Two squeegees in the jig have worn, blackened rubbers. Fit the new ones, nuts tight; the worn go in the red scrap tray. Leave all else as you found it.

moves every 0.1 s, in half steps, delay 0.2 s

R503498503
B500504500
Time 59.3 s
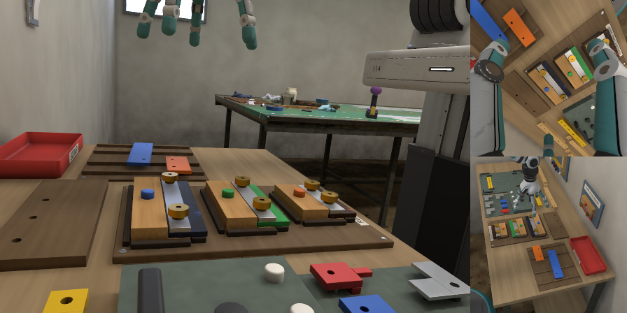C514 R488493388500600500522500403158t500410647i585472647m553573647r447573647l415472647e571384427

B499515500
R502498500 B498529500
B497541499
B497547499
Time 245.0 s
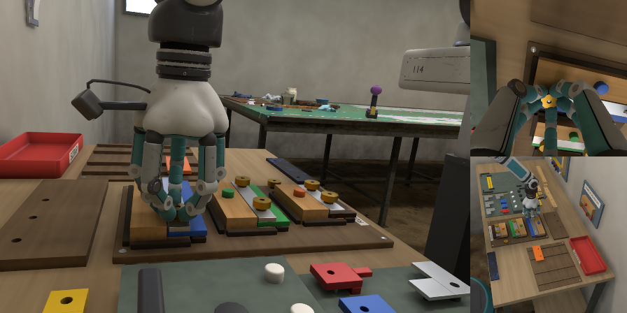C514 R487546348500600500546500589019t500483645i516494645m513512645r493516645l485494645e553413382

Rt500505497i494505496m493496496r502491496l508501496
R503496503500500500500t500499500i500499500m500499500r501500500l501500500
R503496503500498500500i501500500m500501500r500501500l500499500
R501496504500496500500m500501500r499500500l500499500
Rt500500499i501501499r499500499l500499499
R502496501t500499499m500501499r499500499l499500499
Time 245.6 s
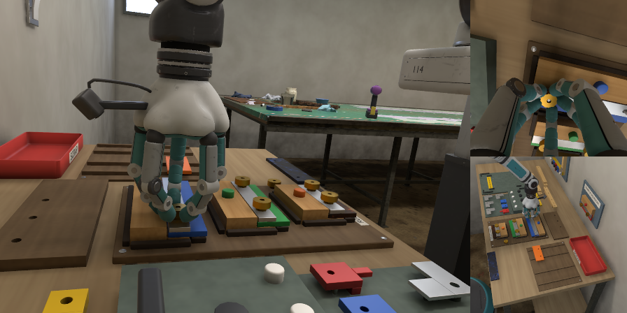C514 R488546348500600500544500590022t500481645i517492646m515512646r493518646l483493646e553413382

R502488501t500495500i505499500m502504500r496504499l496499499
R502476501t500491500i508498501m503509500r493506500l491498500
R503470505498492500500t500496501i505499501m501506501r495502501l495499501
R507470511498480500500t500497501i504499501m500505501r496501501l496499501
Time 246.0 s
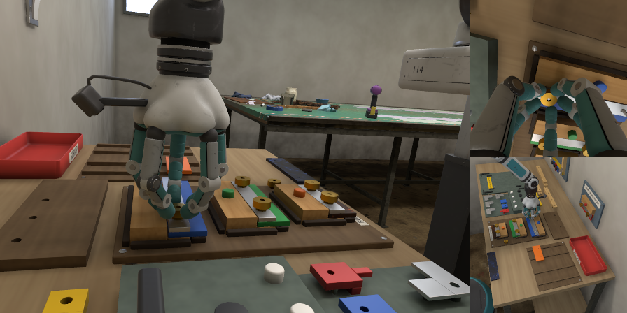C514 R487544348500600501544500590031t500476645i521492645m516516645r489521645l479492645e554411382

R516476523500464500500r498500501
R526486539500446500500t500499501l499500501
R537494553500428500500i501500501m500501501r499500501
R544498564500414500500
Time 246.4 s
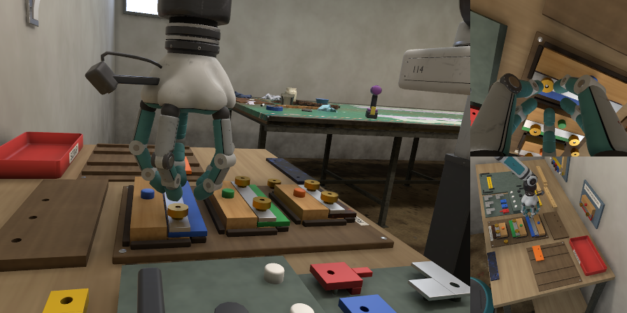C514 R491539353500600500519500598037t500474646i524491646m516520646r485522646l476491646e557406386

R547498569500406500500r499500500
R548500571500404498500
R548500571502404500500
R547500569500406500500
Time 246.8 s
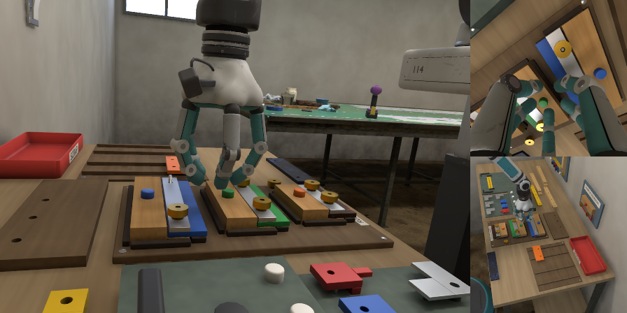C514 R500539367500600499453501588038t500473647i525491647m516521647r485522647l475491647e561399392

R547498567500408500500
R545500567500408500500
R545500567500408500500
R545500567502408500500
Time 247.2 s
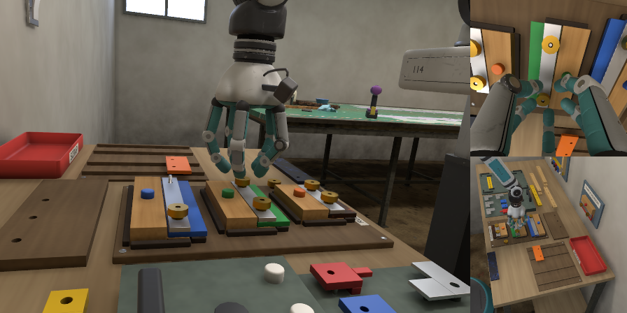C514 R510540381500600499408500538038t500473647i525491647m516521647r484522646l475491647e565393399

R546500565502408500500
R543502560500414500500
R538502555500424500500
R528510541500446500500
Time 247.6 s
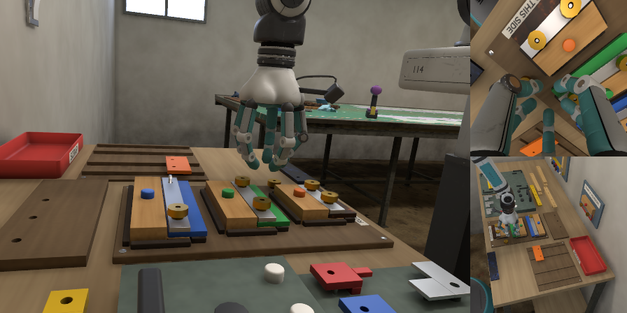C514 R520540395500600499404500473038t500473647i525491647m516521647r484522646l475491647e569389406

R516518525502470500500
R507516513502488500500
R505506505500496500500
hold
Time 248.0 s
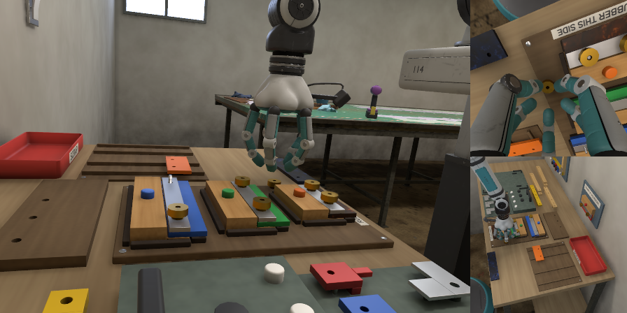C514 R524543401500600500415500448038t500473647i525491647m516521647r484522646l475491647e568389408

hold
R500516500
R500532500
R500538500
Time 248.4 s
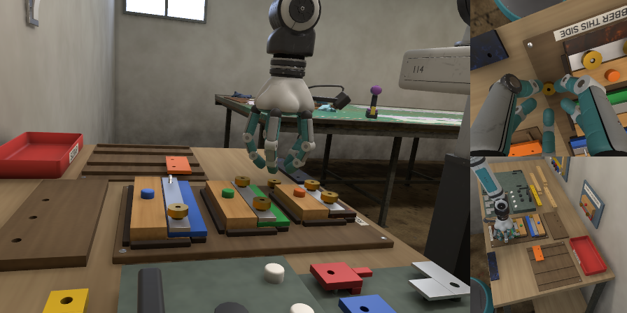C514 R524545401500600500415500447038t500473647i525491647m516521647r484522646l475491647e567390408

R500532502t500502500i498501500m498498500r501499500l502501500
R502518501t500505500i495502500m496495500r503496500l505502500
Rt500509500i492503500r505493500l508503500
R502500501t500505500i495502500m496495500r506492500l505502500
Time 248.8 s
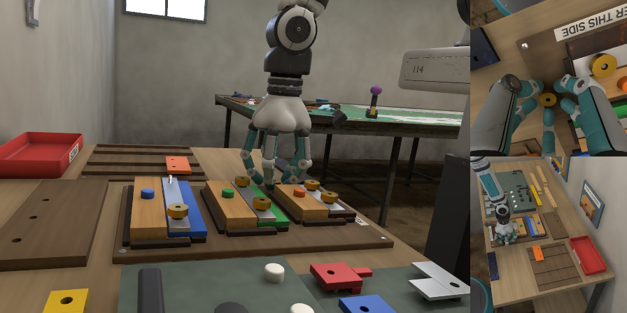C514 R524552400500600500415500447034t500475647i524492647m515520647r485521647l477492647e561394407

Rt500505500i494502500m496495500r503496500l505502500
Rt500501499i498501499m498499499r500499499l501501499
Rt500505497i493502496m495495496r503495496l507502496
Rt500509495i488504493m492490492r507490493l512504493
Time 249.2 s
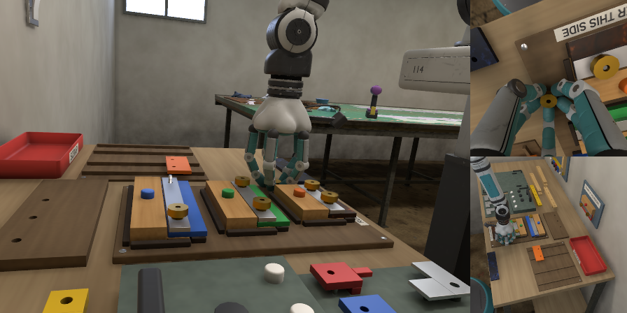C514 R524552400500600500415500447022t500481647i518494647m512515648r489515647l482494647e561395407

R500496502
R500486502r507491494
R502474501l511505494
R502464501i490502495
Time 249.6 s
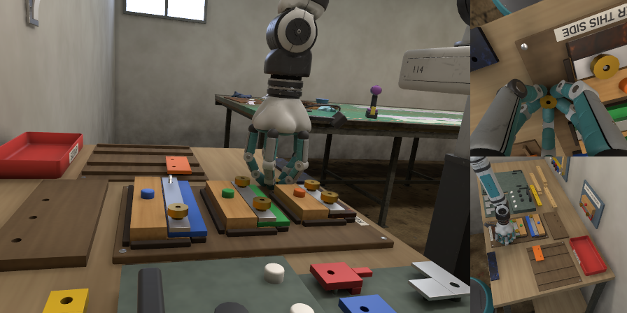C514 R524551400500600500415500447020t500483646i516495646m510514646r489514645l483494646e561394407

R500458502500498500500
R496458501500486500500
R491464496500470500500
R476476487500446500500
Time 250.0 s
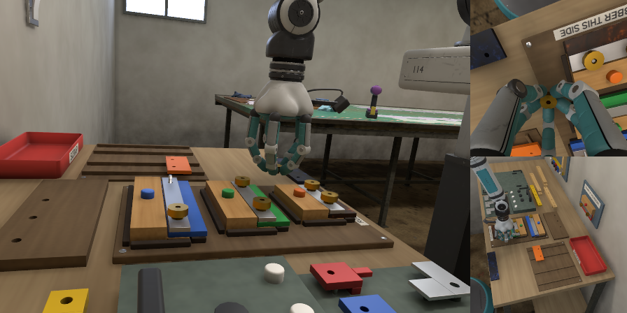C514 R523543400500600500417500444020t500483646i516495646m511514646r490514645l483494646e568389408

R460486479500424500500
R451494475500410500500t500508496i489503494m493490494r507491494l512506493
R446498472500402500500t500510495i487503493m492489493r508489493l514506492
R446500472500400500500t500511495i486504492m491487492r509488492l515507491
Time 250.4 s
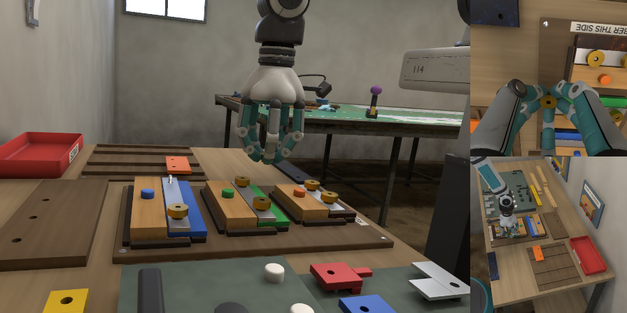C514 R515539396500600500456500410019t500483646i516495646m511514646r490514645l483494646e568390406

R446500472500400502500t500511494i485504491m490487491r510487491l516507490
R446498472499400502500
R446498472498400500500m489487490
R446500472500402500500
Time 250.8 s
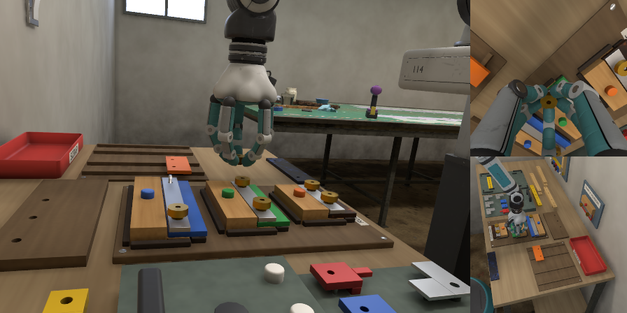C514 R503540389500600500529500404019t500483646i516495646m511514646r490515645l484495645e562395403

R444500472500402502500
R444500472500400502500
R448500473500402500500
R455498476498414500500
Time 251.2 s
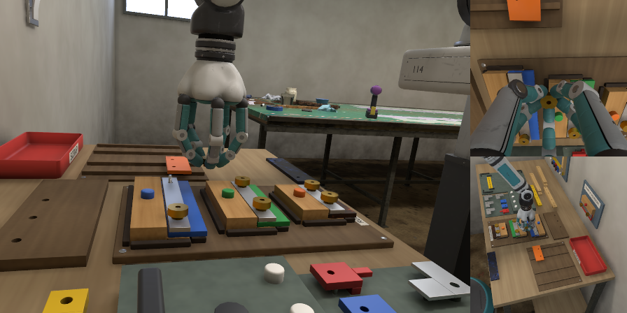C514 R491540383500600500586500449019t500483646i516495645m511514646r490515645l484495645e556401400

R463498482498430500500
R479498491500460502500
R496498499500486502500
Rt500509495i487503493m490490492r507489493l513506492
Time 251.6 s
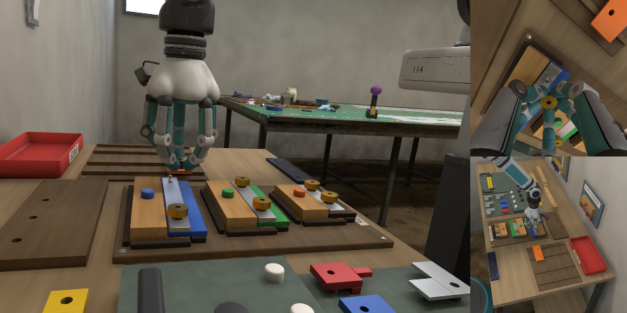C514 R483540379500600500600500496019t500483646i516495645m511514646r490514645l484495645e553405398

Rt500507496i490502495m491492494r506491495l510505494
R499500504
R492502510l510506494
R486504518m492491494
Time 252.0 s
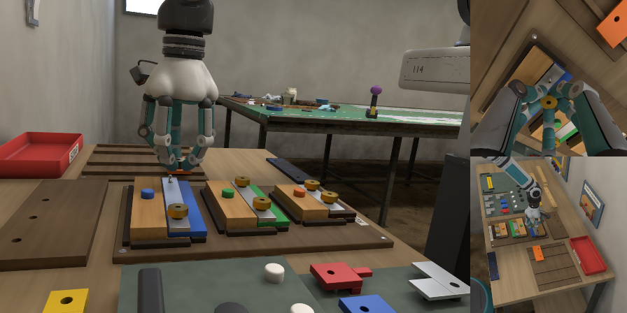C514 R483540379499600500600501499020t500483646i516495646m511515646r490515646l483495646e553405398

R488508517
R493512512
R497512505
R500508502
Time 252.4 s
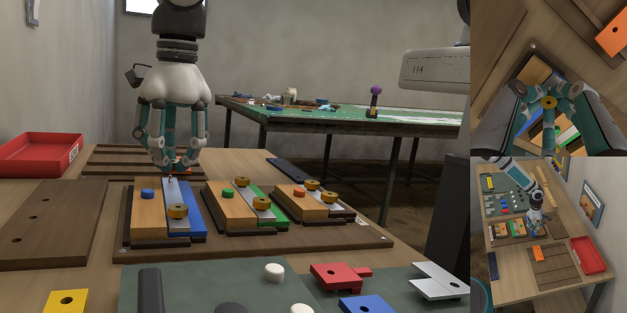C514 R480542382500600500600500498020t500483645i516495646m511515646r490515646l483495646e551408399

R502504501
R502504501
R500506502
R500508502
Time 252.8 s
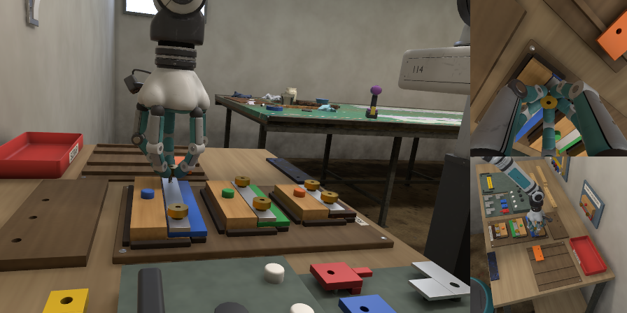C514 R480544382500600500600500498020t500483645i516495646m511515646r490515646l483495646e550409399

R502508501
R502506501
hold
Rt500508496r507490494l512506494
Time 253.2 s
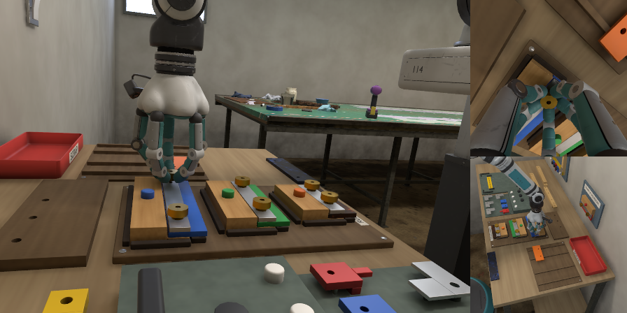C514 R480546382500600500600500498020t500483646i516495646m511515646r490515646l483495646e549410399

Rr507491494l511506494
Rt500509496i489503494m491490493r508489494l513506493
R503500503500506500500t500511494i486504492m489487491r509487491l515507490
R503500503500544500500i485504492l516508490
R502498501500584500500r509487491
R502498501500602500500
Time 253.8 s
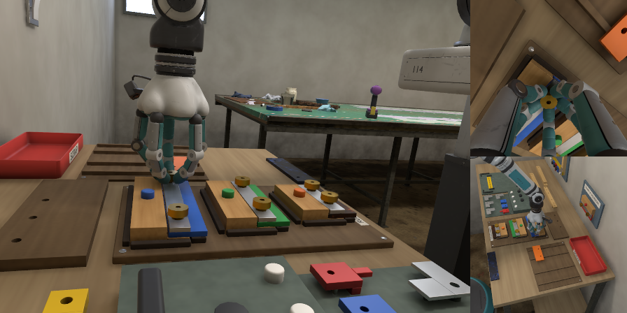C514 R480546382499600500600501497019t500483646i516495646m511515646r490514646l483495646e549410399

R502500501498606500500
R502498501498606500500
R502498501500606500500
R502500501500606500500
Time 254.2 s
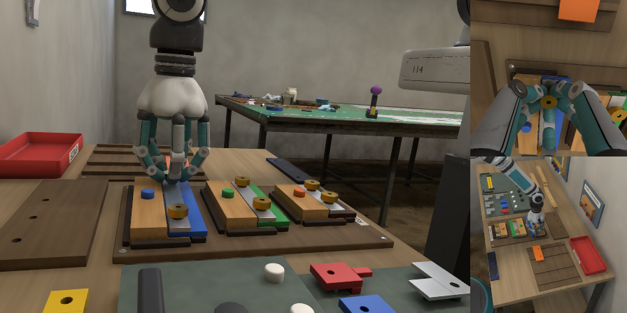C514 R480546382499600500568500427019t500483646i516495646m511514646r490514645l484495646e549410399

R502498501500606500500
R502498501500606500500
R502500501498606500500
R500498502498606500500
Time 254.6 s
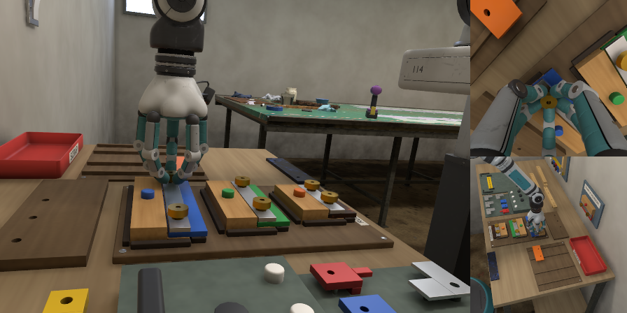C514 R480546382500600501496500400019t500483646i516495646m511514646r490515646l483495646e549410399

R500498502500606500500
R500498500500606500500m488488490l516507490
R500498500500606500500
R500498502500606500500
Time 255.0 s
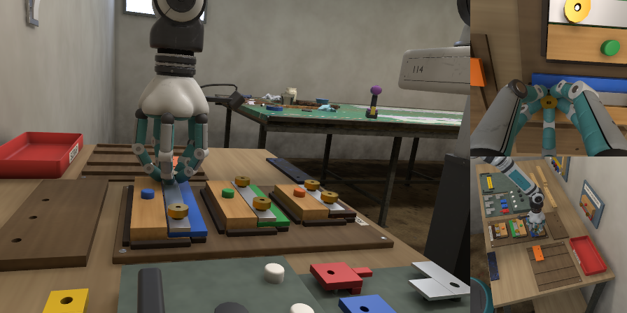C514 R480546382500600500426500433019t500483646i516495646m511514646r491515646l484495646e549410399

R500498502500606500500
R500498502500606500500
R500498502500606502500
R501498504500606502500
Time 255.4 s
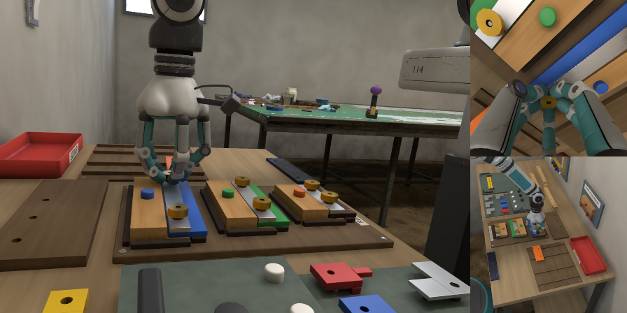C514 R480546381500600500400500496019t500483646i516495646m511515646r490515646l484495646e549410399

R503498503498606500500
R503498503498606500500i486505491r508486491
R501498504500606500500
R501498504500606500500
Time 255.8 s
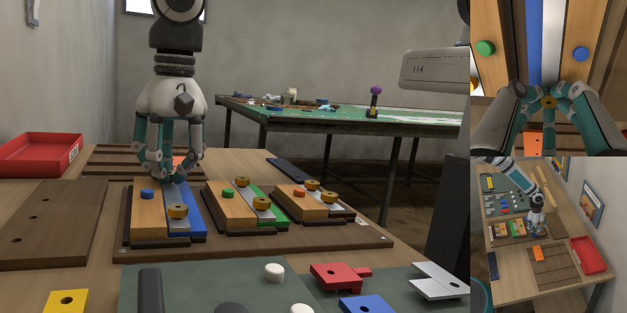C514 R480546381500600500434500575019t500483646i516495646m511515646r491515646l484495645e549410399

R503498503500606500500
R503498503500606500500
R503498503500606500500
R503498503500606500500
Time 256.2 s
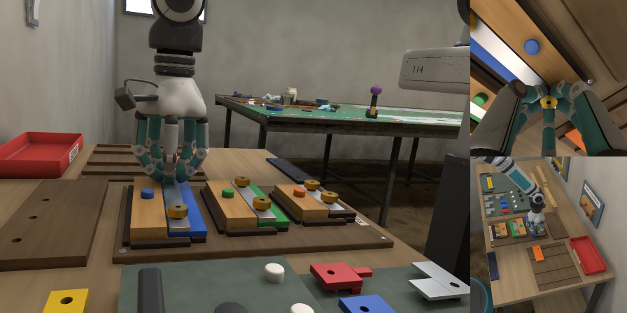C514 R480546381500600500507500600019t500483646i516495645m511515646r490514645l484495646e549410399

R503498503500606500500
R503498503500606500500
R503498503500578500500
R503498503500536500500
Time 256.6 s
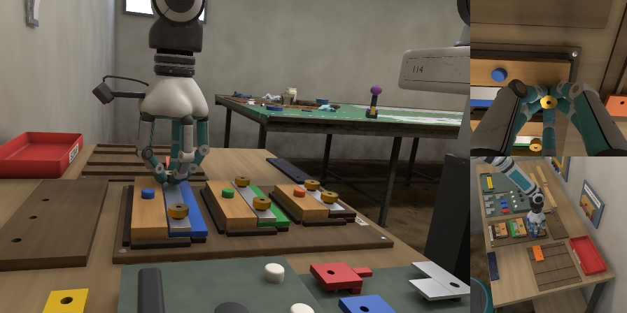C514 R480546382500600500576500565019t500483646i516495645m511515646r490514645l484495646e549410399

hold
hold
Rt500508496i490503495m492491494r506490494l511506493
Rt500502499i497501499m497497499r502497499l503502499
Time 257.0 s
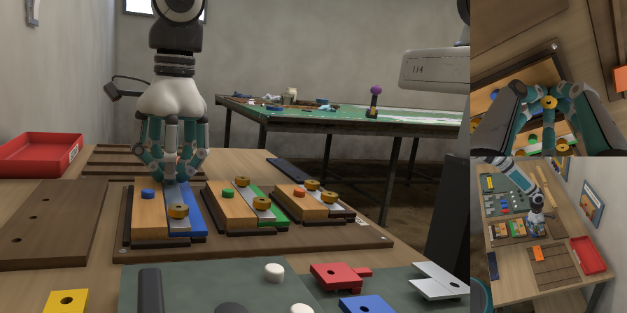C514 R480546382500600500590500544019t500483646i516495645m511515646r490514646l484495646e549410399

R502498501500496500500t500499500i501500500m500501500r500501500l499500500
R502500501500488500500
R502500501500454500500t500500499m500501499r500501499
R502498501500416500500t500499499i501500499m501501499r499501499l499500499
R502498501500396500500t500497500i503498500m502503500r498503500l497500500
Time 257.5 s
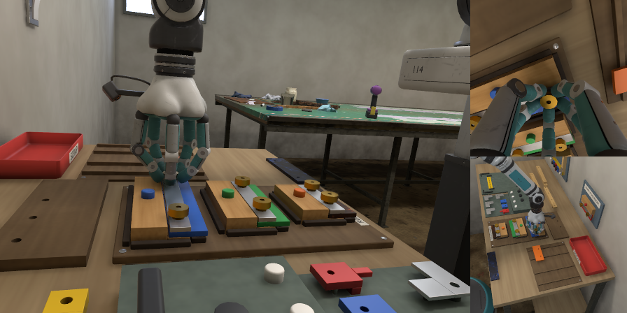C514 R480546382500600500582500557023t500481646i518495646m511516646r489516646l482493646e549410399

R500498502500392500500t500492501i507496500m504505501r496505501l493499500
R500498502500392500500t500492501i507496501l494498501
R500498502500394500500t500495501i505498501
R502498501498394500500r498502500
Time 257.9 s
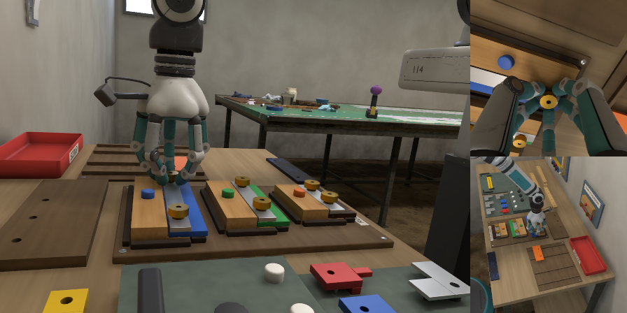C514 R480546382500600500528500596032t500476646i522493646m514519646r487519646l478493646e549410399

R502498501498394500500r499501500
R500496502500394500500m501501500l499500500
R500496502500392500500
R500498502500392500500
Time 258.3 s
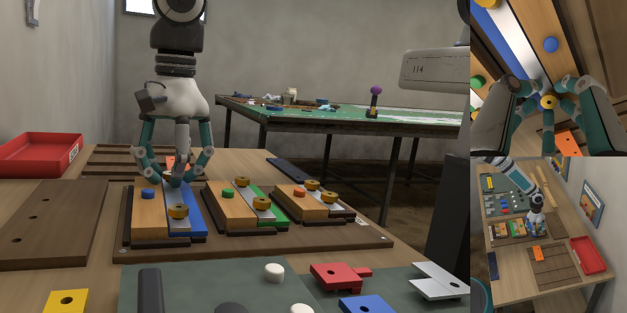C514 R480546382500600500451500587037t500473647i526492647m515521647r485521646l475492646e549410399

R501498504500394500500
R502498501500394500500
R502498501500394500500
R500498502500392500500
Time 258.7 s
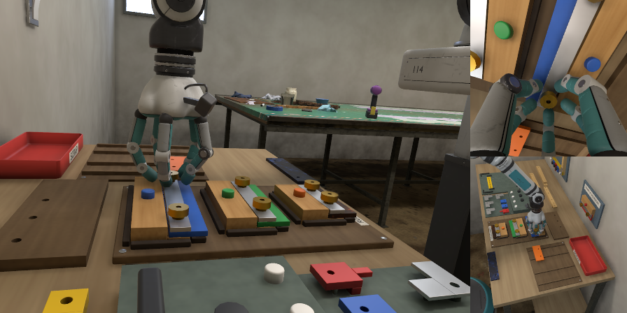C514 R480546382500600500401500516038t500473647i526492647m516522647r485521646l475492646e549410399

R500498502500392500500
R502498501500394500500
R502498501500394500500
R500496502500394500500
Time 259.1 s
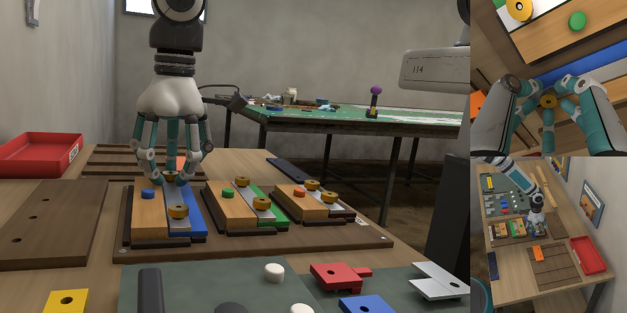C514 R480546382500600500414500448038t500473647i526492647m516522647r485521646l475492646e549410399

R500496502500394500500
R502498501500394500500
R502498501500392500500
R502498501500392500500t500502500i499500500m499499500r500499500l501500500
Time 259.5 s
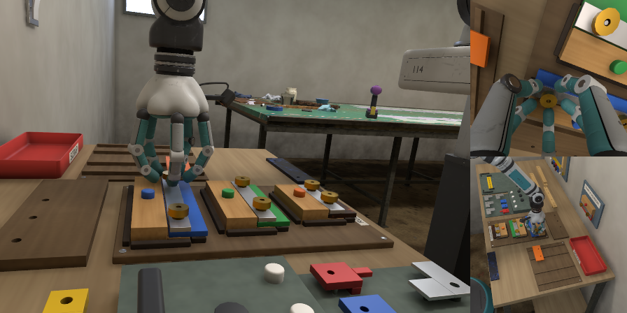C514 R480546381500600500477500403038t500473647i526492647m516522647r485521646l475492646e549410399

R500498502500394500500t500506500i495501500m497496500r503497500l504501500
R500498502500396500500t500509500i492502500m495493500r505494500l508502500
R501498504500430500500t500506500i490503500m494492500r506492500l510503500
R503498503t500506500i495502500m497496500r503496500l505502500
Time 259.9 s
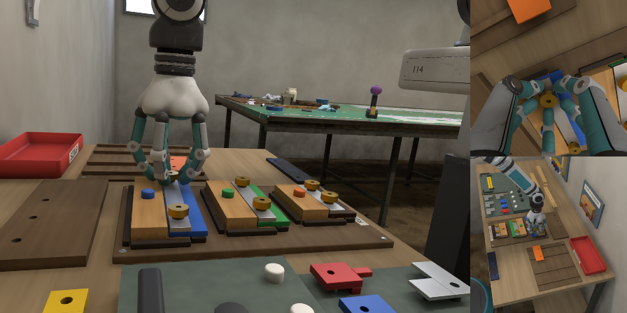C514 R480546381500600500561500421030t500478647i522493647m514519647r487519647l478493647e549410399

Ri495502500m497496500r503496500l505502500
R502498501500504500500t500505497i494502496m497495496r503495496l506502496
R502498501500538500500t500509494i487504492m492489492r508490492l513504492
R502498501500580500500t500511493i484505490m491487490r509487490l515505490
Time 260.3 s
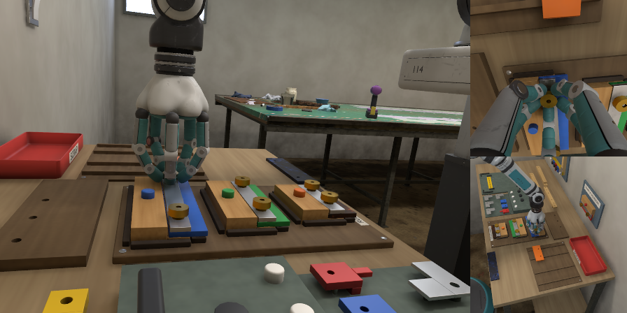C514 R480546382500600500569500428021t500482647i518494648m511515647r489515647l482494647e549410399

R500496502498600500500t500512494i484506490m490487491r509487491l517505490
R500496502498606500500t500512494i484506490m490487491r509487491
R500496502500608500500m489488491
R500496502500608500500l517504490
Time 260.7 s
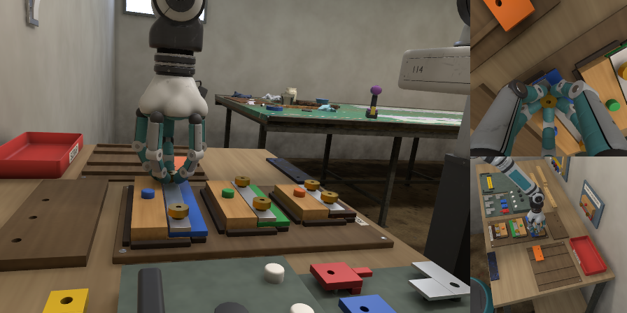C514 R480546382500600500509500400018t500483646i517495646m511514646r490514645l483495646e549410399

R502498501500606500500i483504490
R502498501500606500500
R502496501500606500500
R500496502500608500500
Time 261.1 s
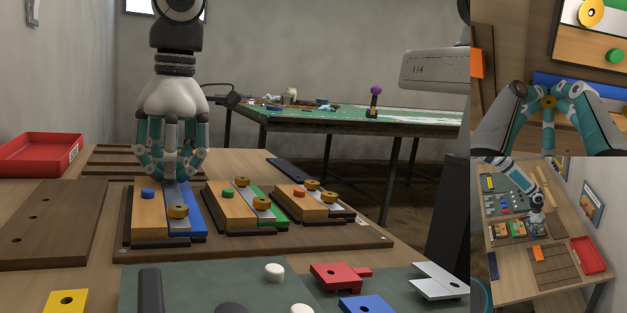C514 R480546382500600500435500424018t500483646i517495646m510514646r490514645l483495646e549410399

R500496502500608500500
R500498502500606500500
R502498501500606502500
R503498503500608502500
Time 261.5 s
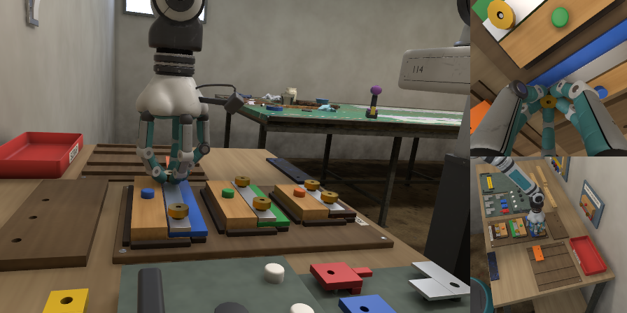C514 R480546381500600500401500484018t500483646i517495646m510514646r490514645l483495646e549410399

R503496503498608500500t500512493m489488491r510488491l517503490
R500496502498606500500
R500496502500606500500
R500496502500608500500
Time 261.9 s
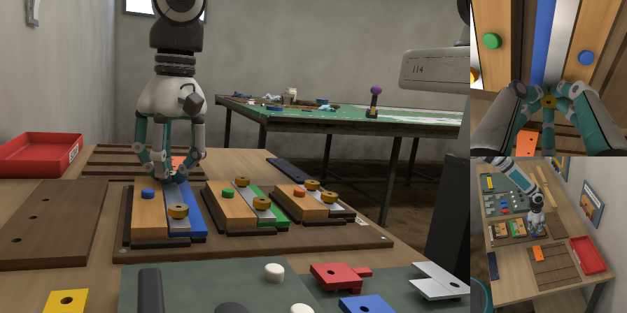C514 R480546381500600500426500567018t500483646i517495646m510514646r490514645l483495646e549410399

R502498501500608500500
R502498501500606500500
R502496501500606500500
R500496502500608502500
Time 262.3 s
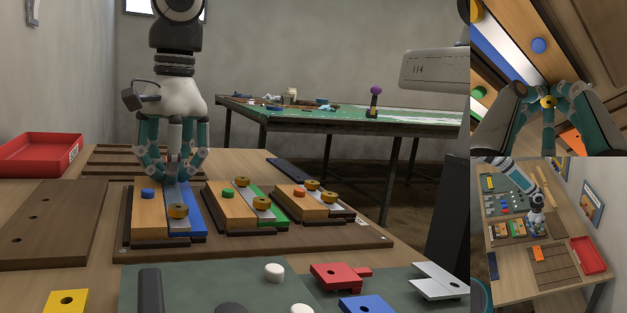C514 R480546381500600500486500599018t500484646i517495646m510514646r490514645l483495646e549410399

R500496502500608502500
R502498501500606500500
R502496501500606500500
R502496501500580500500
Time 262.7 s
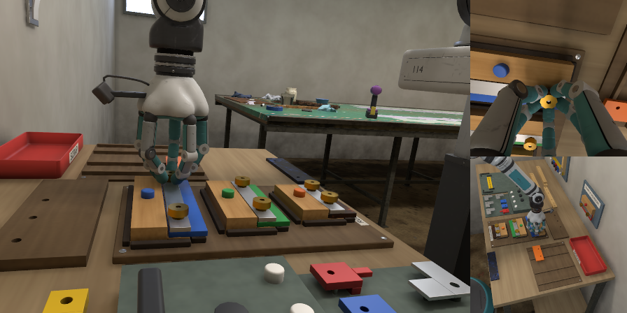C514 R480546381500600500569500573018t500484646i517495646m510514646r490514645l483495646e549410399

R502496501500536500500
hold
Rm488489490l517502490
hold
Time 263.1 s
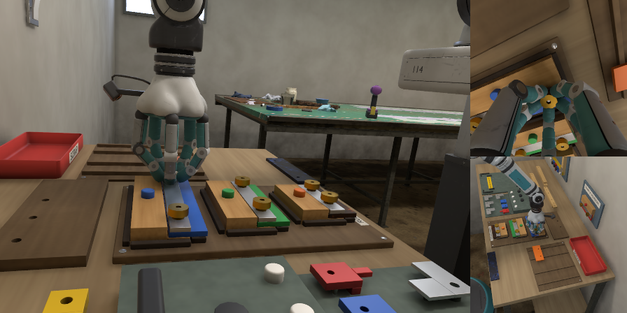C514 R480546381500600500590500544018t500483646i517495646m510514646r490514645l483495646e549410399

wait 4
Rt500508495i488503493m492492494r507491494l512503493
Rt500502499i496501499m498498499r502497499l504501499
R502496501500498500500t500499500i501500500m500501500r500501500l499500500
R502496501500490500500r500501500
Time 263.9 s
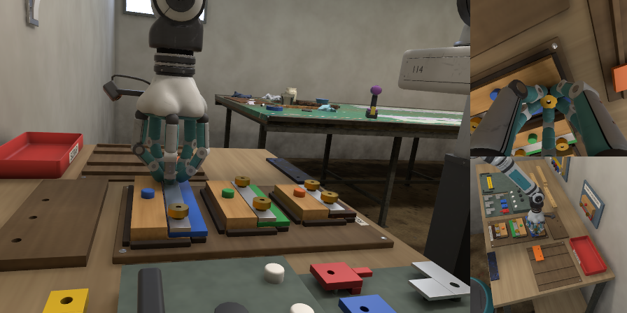C514 R480546381500600500590500544019t500483646i517495646m510514646r490514646l483494646e549410399

R502498501498454500500m500501499r500501499
R502498501498416500500t500500499i500500499r500501499l499500499
R500496502500398500500t500497499i502499499m502502499r498503499l497499499
R500498502500394500500t500492499i506497499m505505500r495506500l493498500
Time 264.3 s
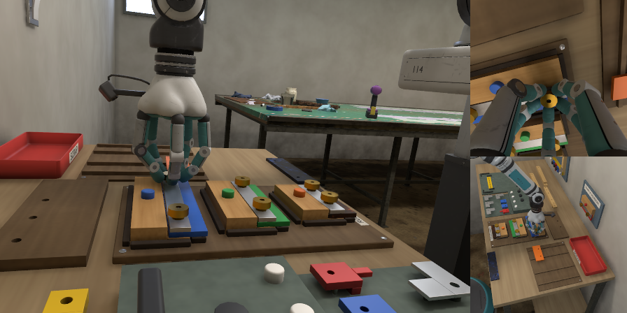C514 R480546381500600500570500571023t500481646i519495647m511516645r488516646l482494646e549410399

R502498501500392500500t500492500i506497500m505505501r496506501l494498501
R503498503500392500500t500495501r497504501
R500498502500394500500i502499501
R500498502500394500500
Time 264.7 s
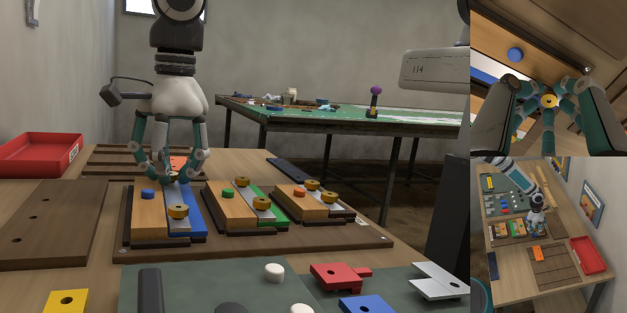C514 R480546381500600500508500600036t500474646i524492646m515520646r485521646l476492646e549410399

R500498502500394500500l499500500
R502498501500394500500
R502498501500392500500
R502498501500392500500
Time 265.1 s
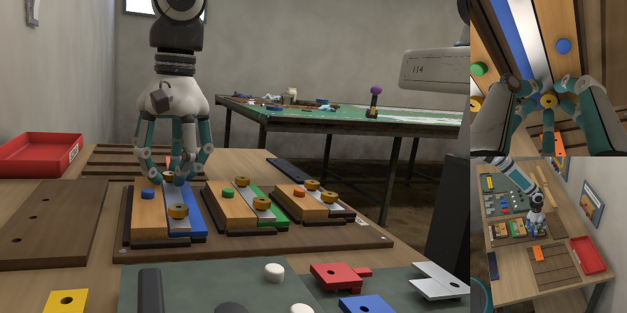C514 R480546381500600500427500569038t500473647i525492647m516521646r484522646l475492646e549410399

R501498504500394500500
R501498504500394500500
R500498502500394500500
R500498502500394498500
